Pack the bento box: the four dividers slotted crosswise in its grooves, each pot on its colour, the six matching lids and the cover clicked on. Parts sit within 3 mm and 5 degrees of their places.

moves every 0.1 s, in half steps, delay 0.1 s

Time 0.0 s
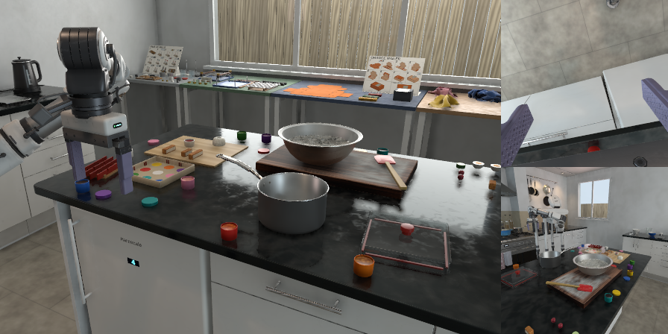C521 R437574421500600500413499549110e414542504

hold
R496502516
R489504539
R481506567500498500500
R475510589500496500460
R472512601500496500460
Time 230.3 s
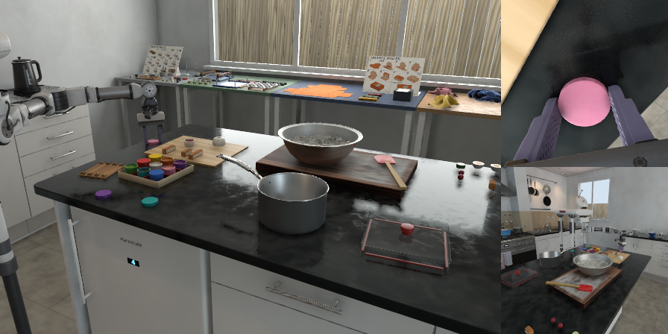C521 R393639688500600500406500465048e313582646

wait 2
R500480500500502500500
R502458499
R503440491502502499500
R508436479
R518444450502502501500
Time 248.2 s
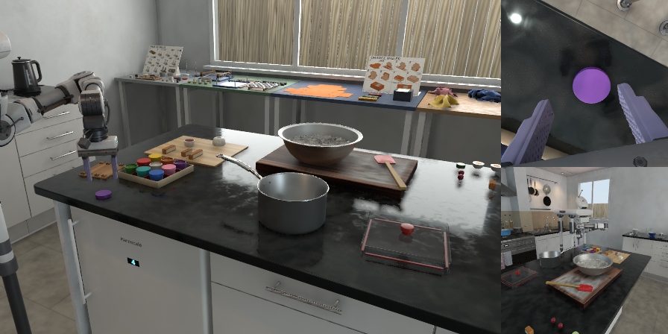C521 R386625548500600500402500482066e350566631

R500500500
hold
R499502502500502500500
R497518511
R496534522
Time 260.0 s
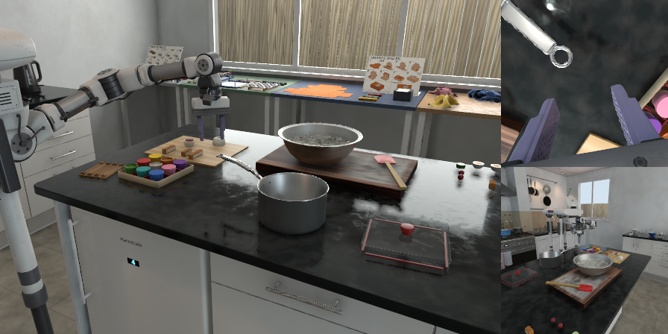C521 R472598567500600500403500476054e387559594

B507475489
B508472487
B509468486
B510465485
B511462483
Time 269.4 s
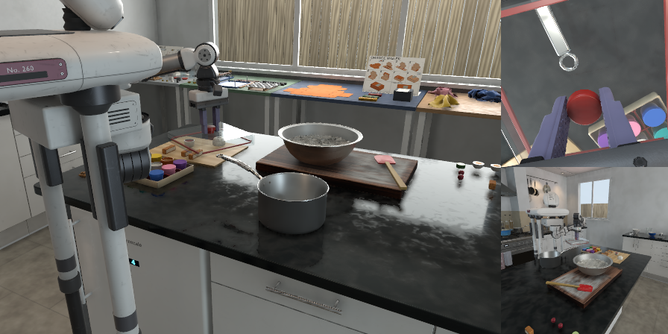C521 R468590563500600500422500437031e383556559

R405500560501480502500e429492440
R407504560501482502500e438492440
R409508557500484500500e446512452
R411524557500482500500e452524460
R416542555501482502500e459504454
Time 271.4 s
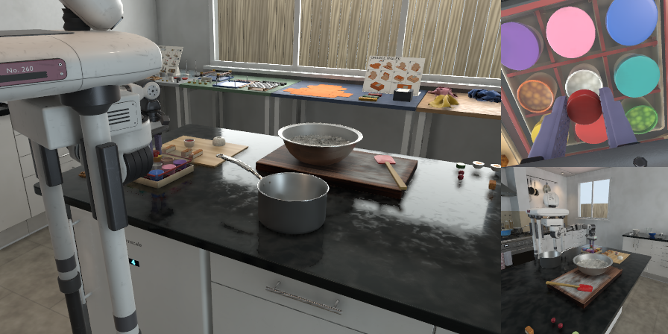C521 R417623596501600500449500414031e351571534

R500512500
R500510500
R500510500
hold
hold
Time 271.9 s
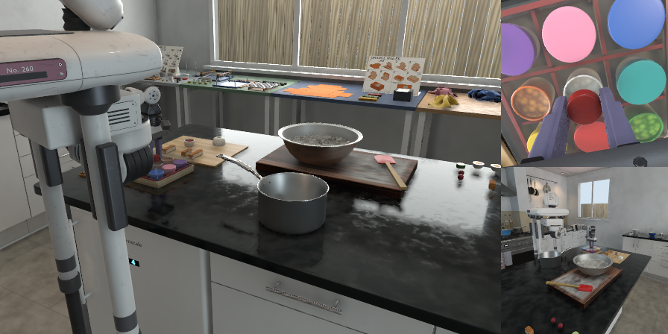C521 R417626596500600499449500414031e351573534

R500502500
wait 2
R500508500
R500514500
R500520500
R500526500
R500532500
R500536500
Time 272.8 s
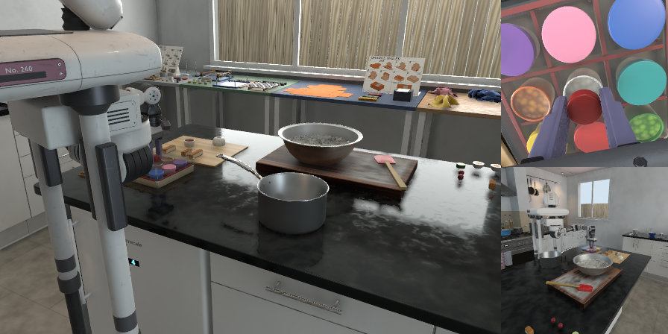C521 R417626596501600500449500414031e351573534

hold
hold
R499526498
R499514498
R499504498
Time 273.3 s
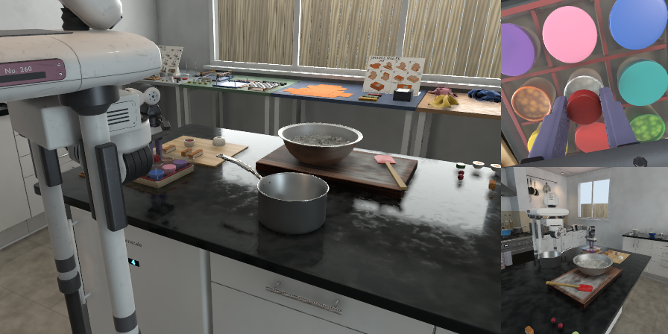C521 R417627596501600501449501414031e351573534

R499496498
R499494498
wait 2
R499496498
R499500498496500501523
hold
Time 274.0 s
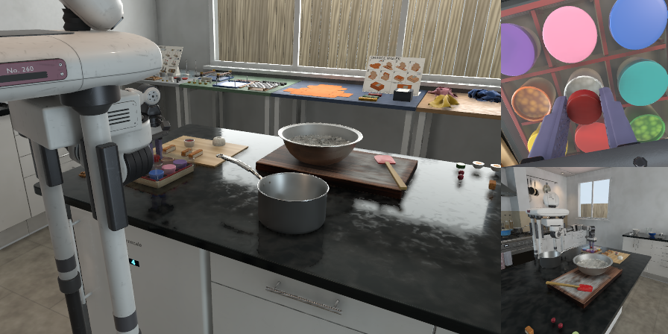C521 R417627596501600501449501414031e351573533

hold
hold
hold
hold
R500496500
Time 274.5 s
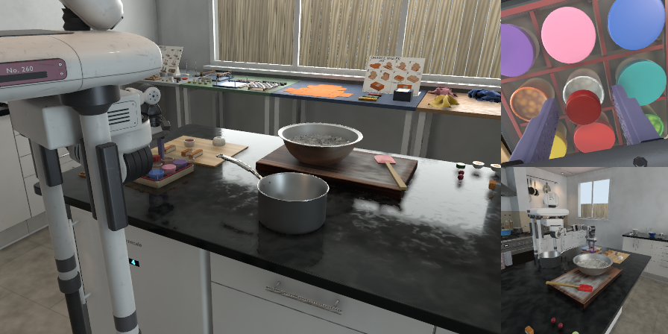C521 R417626596501600499449500414054e351573534

R500476500
R500452500
R498428501
R500414500
R500422500
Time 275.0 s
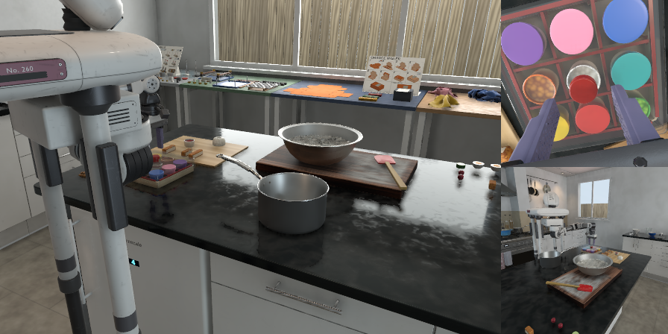C521 R417614596501600499450500414054e352568533

R500442500
R500470500
hold
hold
hold
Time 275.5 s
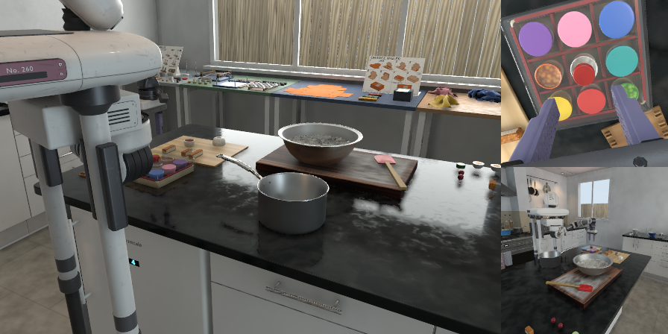C521 R417604596501600499450500414054e353562533

hold
hold
R500500500
hold
hold
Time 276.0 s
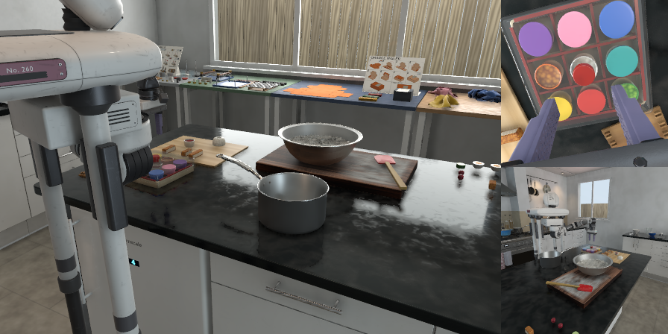C521 R417604596501600499450500414054e353562533

hold
hold
hold
hold
hold
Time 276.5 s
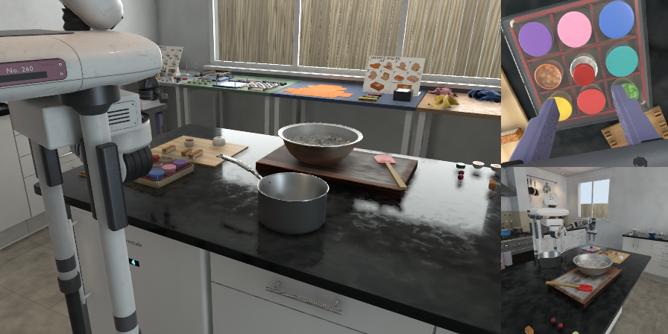C521 R417604596501600499450500414054e353562533

done
